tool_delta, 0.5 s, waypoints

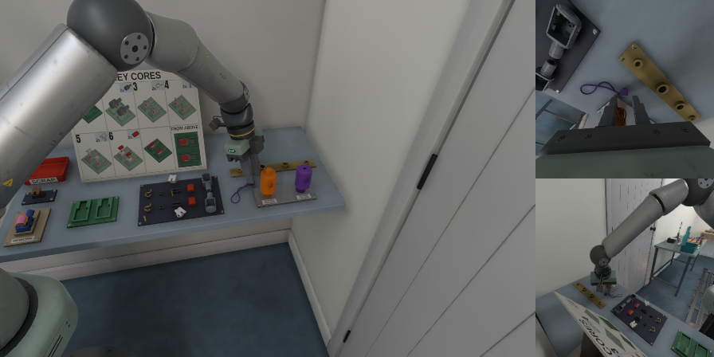R -9 581 670, 24 96 -15, 47 2 88, 26. Base. Camera 617, 3 66 75, 100 -5 0

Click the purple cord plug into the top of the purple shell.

R500500517500500501500 B500500500
